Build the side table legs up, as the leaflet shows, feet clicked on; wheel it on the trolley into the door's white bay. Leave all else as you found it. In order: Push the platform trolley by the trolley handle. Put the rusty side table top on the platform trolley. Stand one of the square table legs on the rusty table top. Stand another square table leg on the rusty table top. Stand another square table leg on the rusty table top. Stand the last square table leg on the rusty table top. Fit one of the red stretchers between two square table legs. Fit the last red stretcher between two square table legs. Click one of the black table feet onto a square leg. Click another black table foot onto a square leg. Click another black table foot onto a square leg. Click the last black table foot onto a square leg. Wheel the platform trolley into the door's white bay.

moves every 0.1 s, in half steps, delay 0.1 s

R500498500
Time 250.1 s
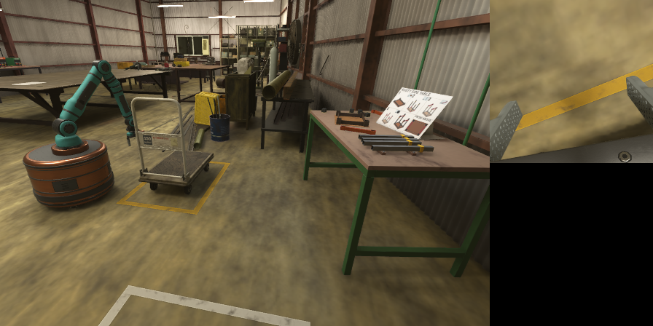C524 R214722872500600500539500592110

E499509
E498532
E496565
E495599
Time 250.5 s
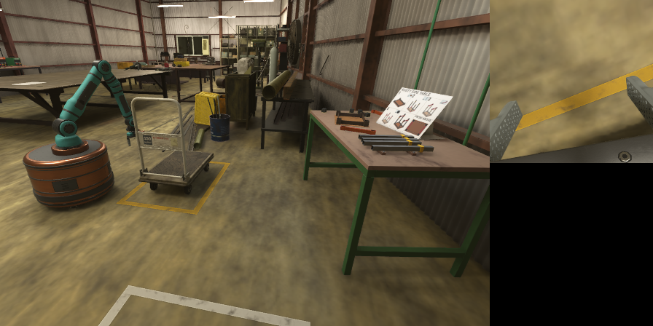C524 R214722872500600500539500592110

E493625
E492637
E492636
E493619
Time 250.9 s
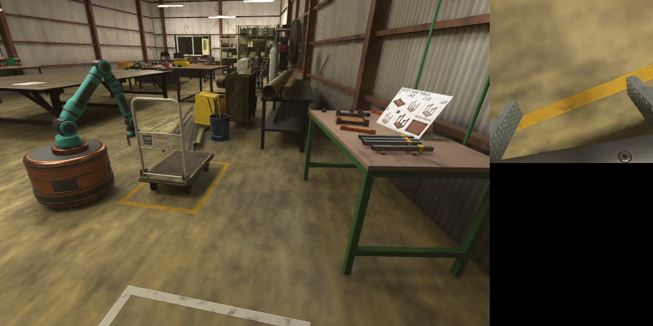C524 R214722872500600500539500592110

E495590
E497554
hold
hold
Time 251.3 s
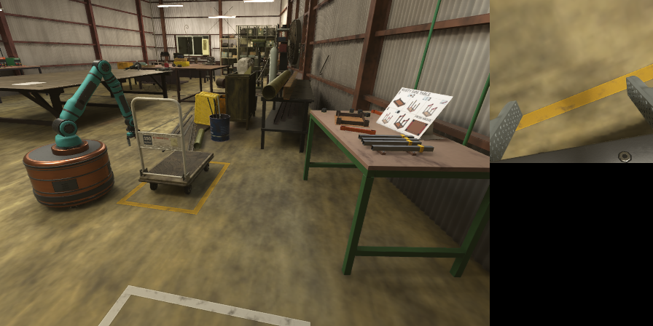C524 R214722872500600500539500592110

hold
hold
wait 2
R508468492503498497485
R520436485506494493500
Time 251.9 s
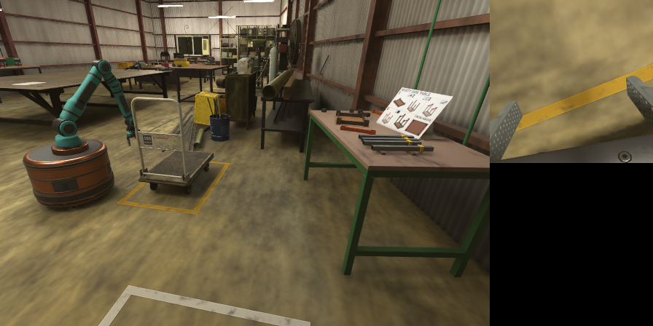C524 R214722872500600500539500592110

R532402478508492488500
R538388476509490485500
R538380472510490483500
R540378470513490482500
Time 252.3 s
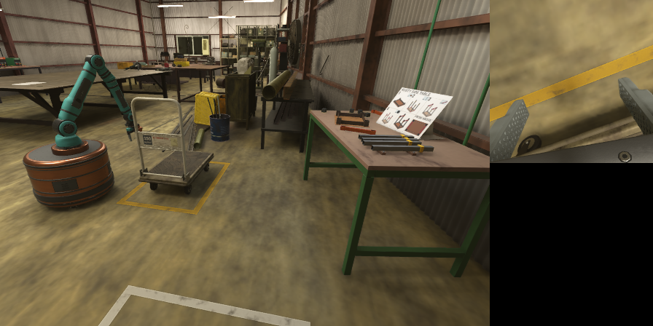C524 R220705868507600506534492594095

R541378471510490481500
R540378470511490482500
R542378468510490480500
R540378465511490480500
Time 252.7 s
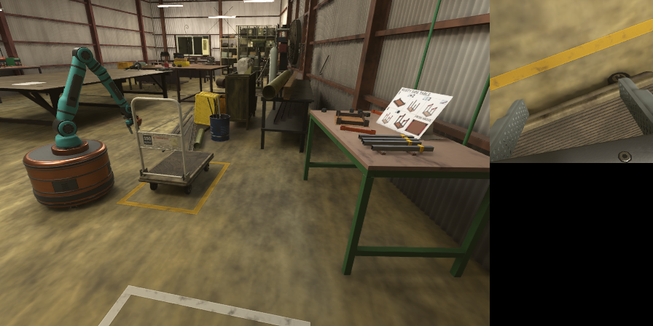C524 R228680862519597515525480595095

R541378466511490478500
R539378466509490477500
R539378463509490477500
R535378461508490478500
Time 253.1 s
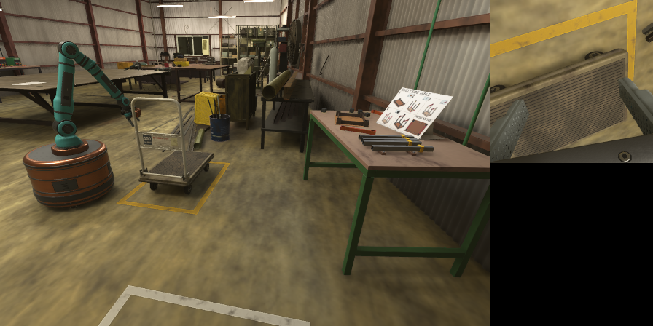C524 R235661856529593522517473595095

R533378456506492477500
R532378455507492477500
R531380452505494475500
R529380449504494476500
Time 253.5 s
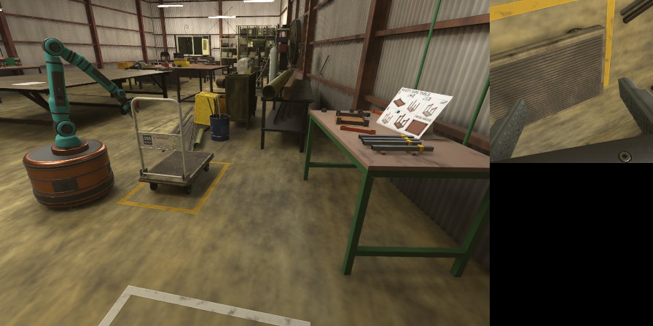C524 R242636847542586529506466594095

R526380446502494476500
R523380443501494478500
R521382440500496478500
R518382438498496478500
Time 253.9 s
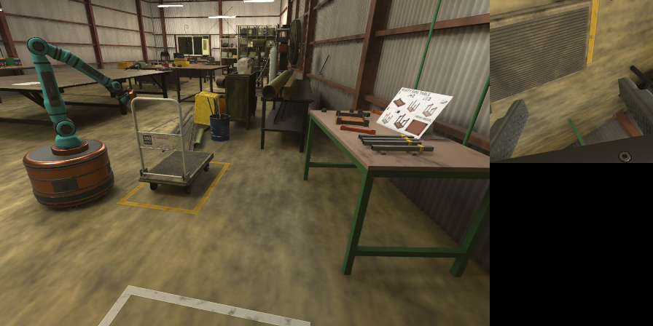C524 R246617838552580531499465593095

R517382436496498480500
R517384435495498482500
R516384435493498484500
R515386433491498483500
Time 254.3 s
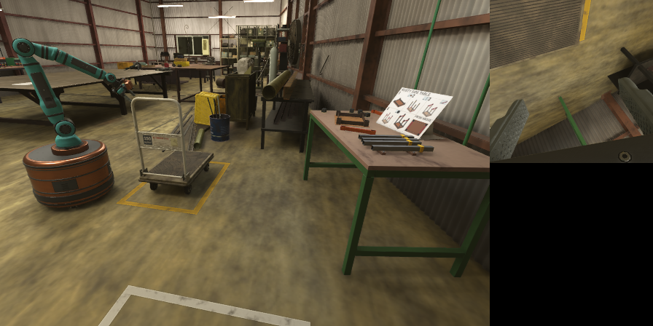C524 R250596827560574530493467594095

R514386433489500485500
R515386431489500487500
R515388429489500489500
R516390429489500489500
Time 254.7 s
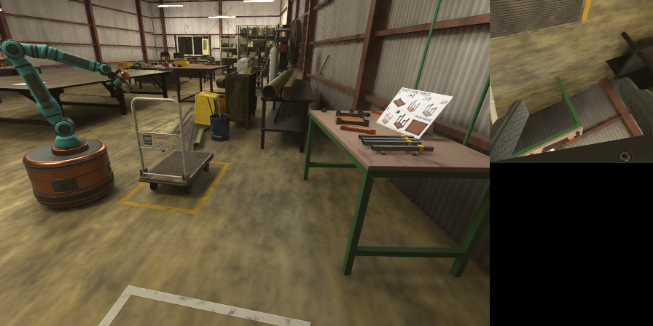C524 R253575814566570527489474596095

R517390425487502488500
R517392424485502490500
R518396420485502492500
R520398420485502492500
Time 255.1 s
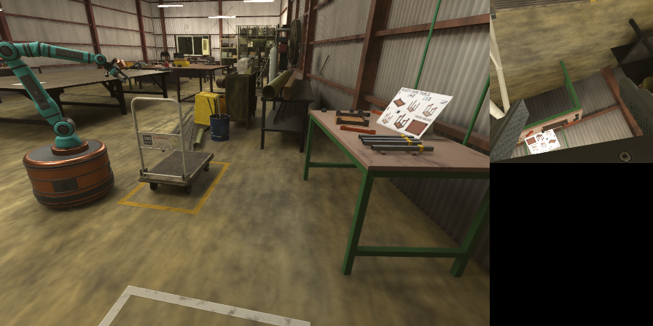C524 R256555800571568521488483598095

R522398418485502492500
R522398418485502492500
R522400418487502492500
R520404420487502492500
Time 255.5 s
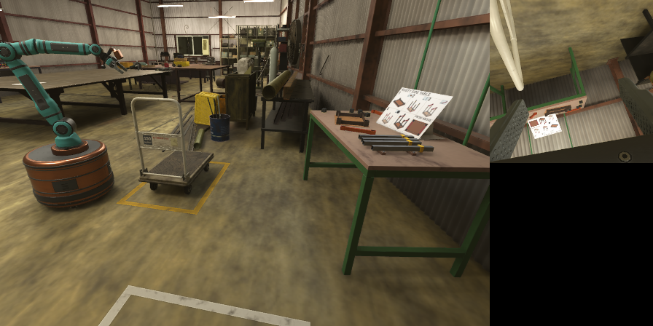C524 R260537785574566514488492599095

R518418432489502495500
R515436445490502497500
R508462469494502497500
hold
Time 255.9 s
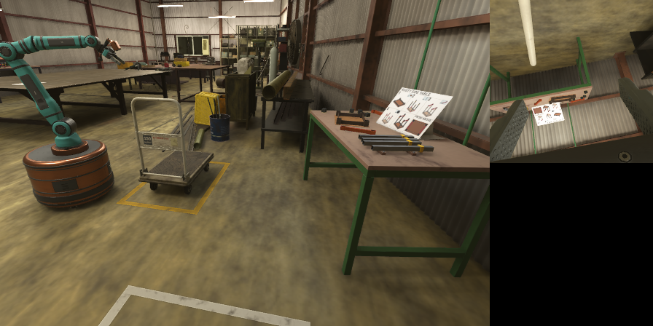C524 R264522772576565509489499599095

hold
hold
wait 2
R498496502
hold
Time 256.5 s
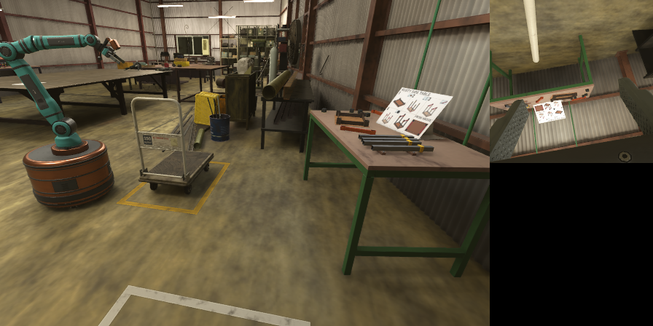C524 R264522772576564509489500599095

hold
hold
E498500
E482497
E453493
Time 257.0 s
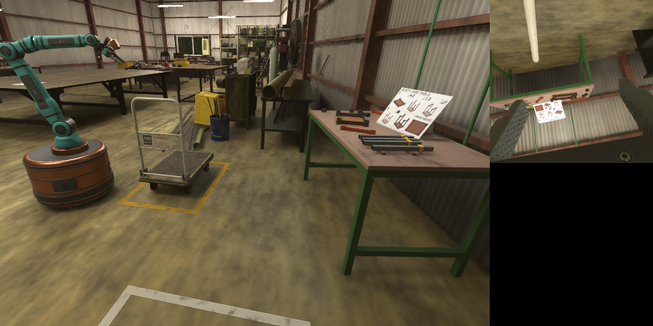C524 R264522772576564509489500599095

E418487
E389483
E375480
E378481
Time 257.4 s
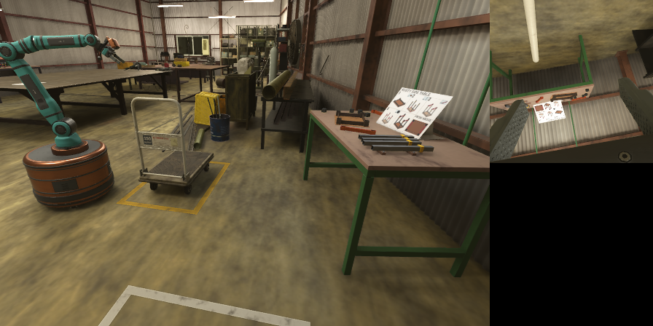C524 R264522772576564509489500599095

E398484
R496498501 E433490
hold
hold
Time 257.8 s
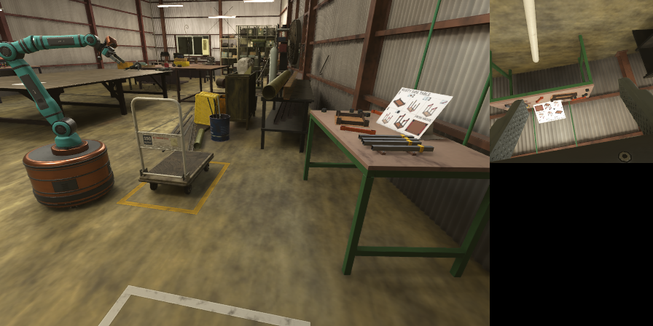C524 R264522772576564509489500599095

hold
hold
hold
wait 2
B500503500
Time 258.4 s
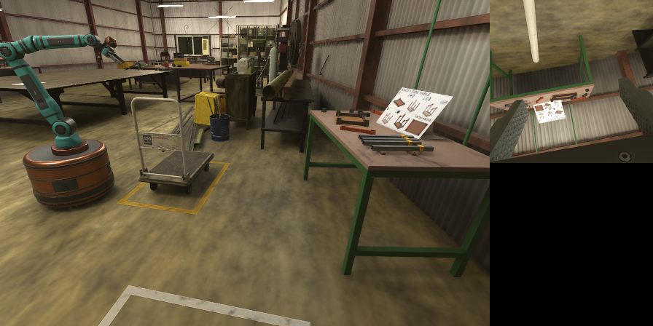C524 R264522772576564509489500599095

B500509500
B500517500
B499525500
B499533500
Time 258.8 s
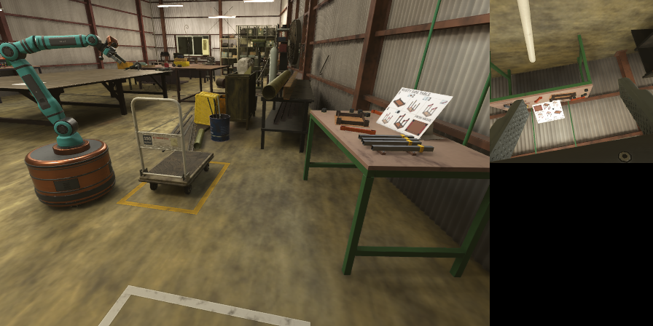C524 R266522778576564509489499599095

B499540500
B499546500
B499552501
B499557501
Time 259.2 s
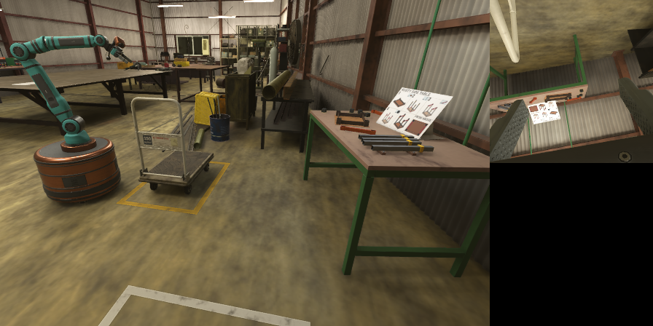C524 R273522795576564509489499599095

B498562500
B498566500
B498569500
B499571500
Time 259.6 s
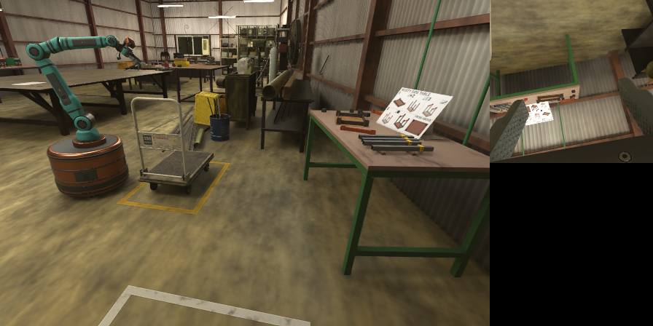C524 R282522818576564509489500599095

B499573500
B498574501
B498573501
B498572501
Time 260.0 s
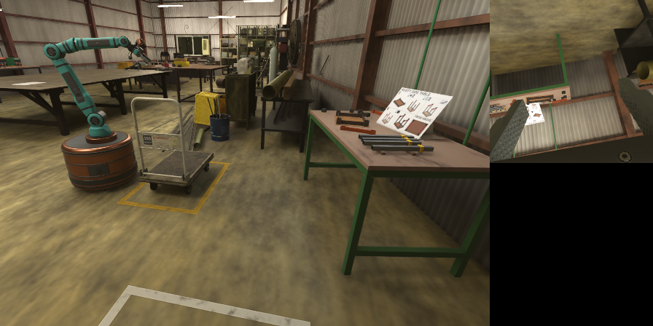C524 R293522847576564509489500599095

B499570500
B498568500
B498564500
B498559500
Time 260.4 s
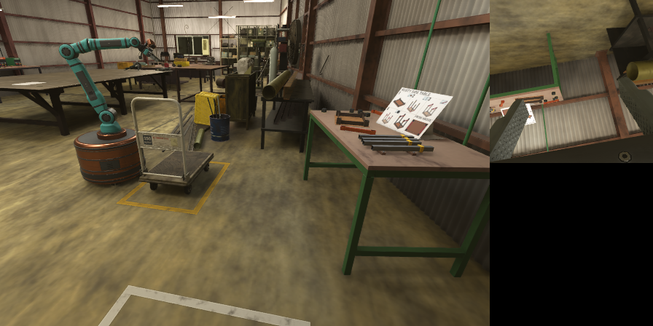C524 R305522878576564509489500599095

B499554500
B499549501
B499543501
B499535500
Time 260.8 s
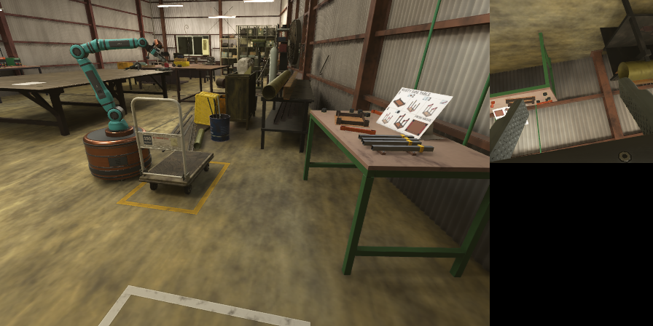C524 R313522898576564509489500599095

B500528500
B500521500
B500513500
hold
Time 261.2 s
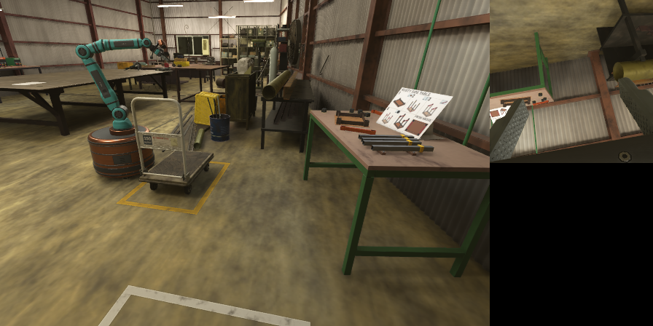C524 R317522907576564509489500599095

hold
hold
hold
hold
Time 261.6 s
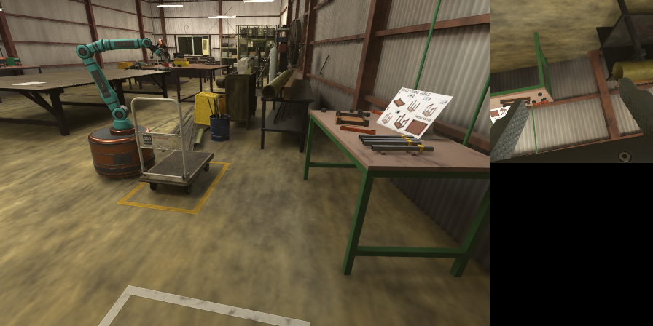C524 R317522906576564509489500599095

R500510472496504500485
R501522439489508502500
R502534407484512505500
R502540390482514505500
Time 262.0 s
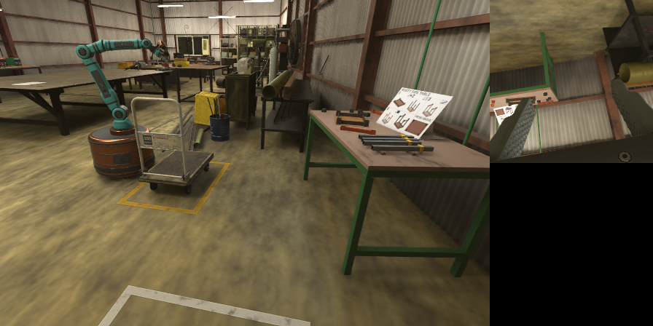C524 R317524899576565504492503600080

R503546381480516506500
R502546377479516505500
R503546378479516506500
R504546377479516506500
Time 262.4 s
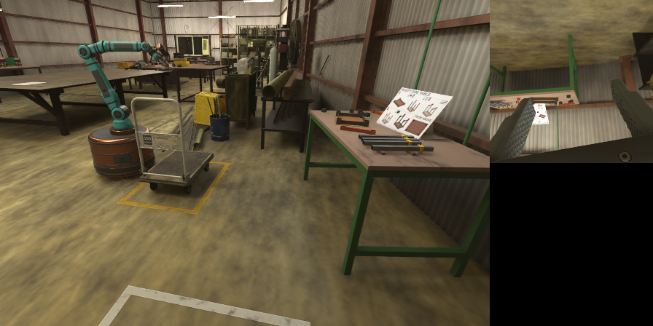C524 R318533878573567490500515599080

R503546377480516507500
R501546377480514508500
R500544377480514508500
R501544378480514509500
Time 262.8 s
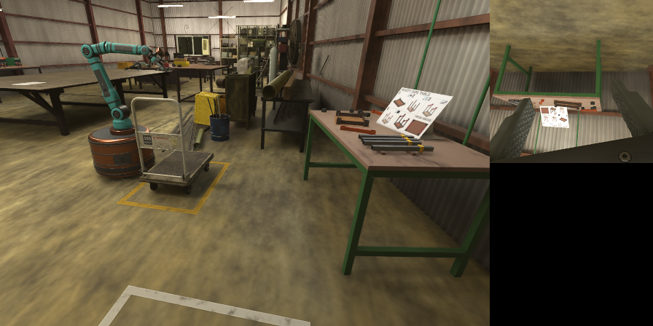C524 R319541855569568475508527596080

R500544378481514509500
R499544378481514510500
R499544376481514511500
R499544377482514511500
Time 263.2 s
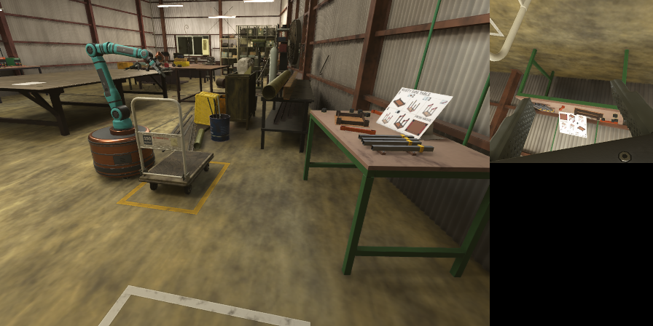C524 R319550833562569462514538592080

R499544378485512511500
R498542380485512512500
R498542380486512512500
R497542379486510513500
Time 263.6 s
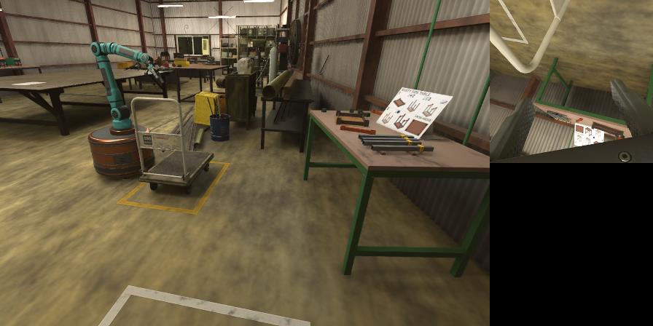C524 R320558811554569452517547586080

R498544379486510513500
R497544378487510514500
R498544380487510514500
R496542379488510514500
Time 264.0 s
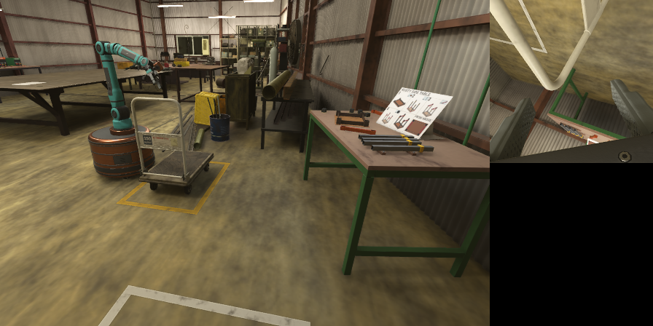C524 R319568786544569442518556581080

R497542381488510515500
R498540385489508513500
R497534403490506512500
R498524427493506509500
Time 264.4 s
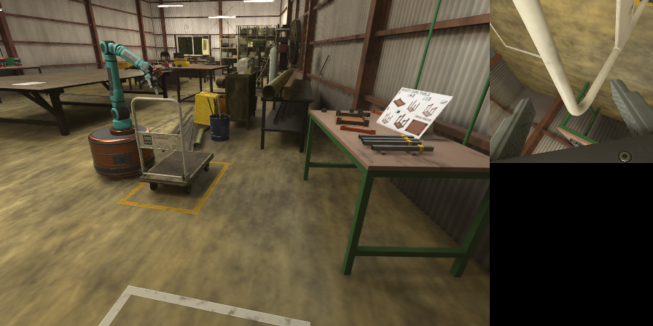C524 R319576765535569436516563576080

R498512460
R498504483
R498498498498500502500
hold
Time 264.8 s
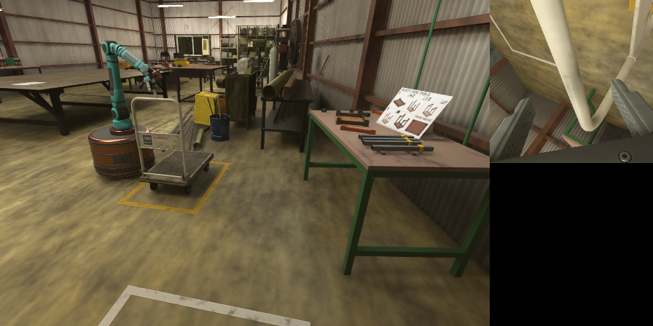C524 R319578759533568435516564575080

hold
E502500
E518503
E547507
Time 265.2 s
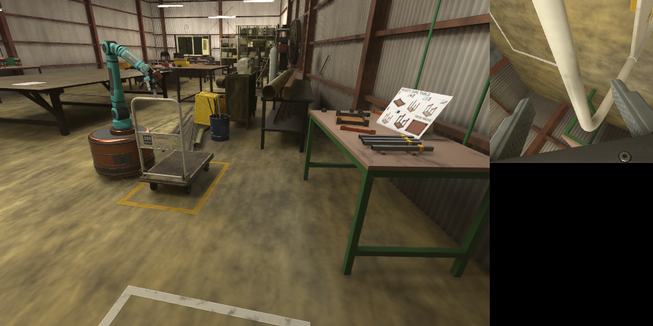C524 R319578759532568434516565575080

E582513
E611517
E626519
E622519
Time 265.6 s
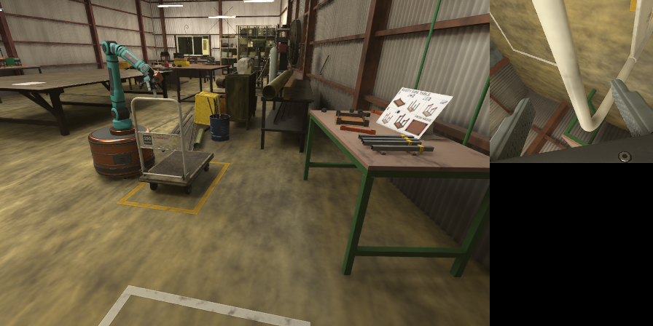C524 R319578759532568434516565575080

E602516
E567511
hold
hold
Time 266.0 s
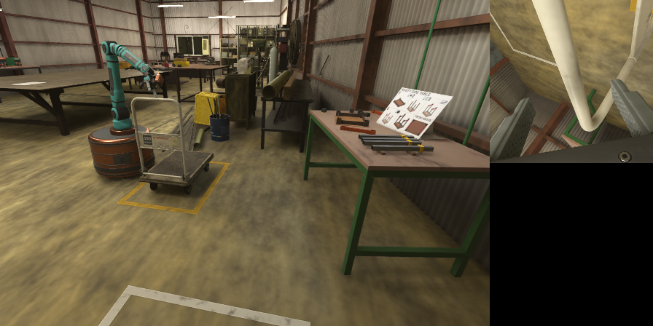C524 R319578759532568434516565575080

hold
hold
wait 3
E513500
E538500
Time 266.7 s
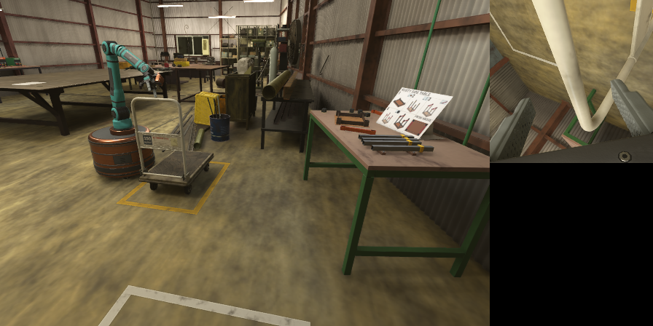C524 R319578759532568434516565575080

E573500
E605500
E630500
E641500
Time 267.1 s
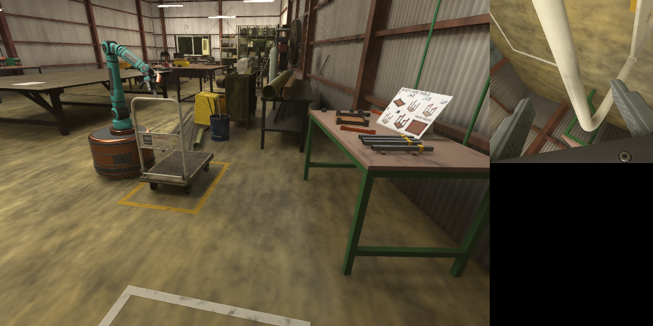C524 R319578759532568434516565575080

E638500
E621500
E591500
E554500
